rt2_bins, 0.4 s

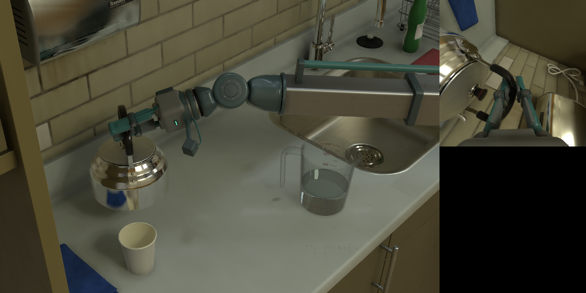R 795 847 250, 50 83 -24, -20 39 90, 11. Base. Camera -45 1420 954, 56 -57 -60, -71 -71 1

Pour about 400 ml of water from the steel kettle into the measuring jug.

0 149 142 94 124 124 133 255 128 128 128
